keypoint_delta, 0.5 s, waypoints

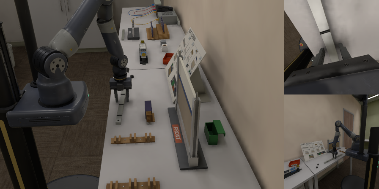R -134 786 1359, 0 100 0, 100 0 -3, 46. Base. Camera 801, -2 49 87, 100 4 0

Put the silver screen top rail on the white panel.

R500500500547500498455500501 B500500500
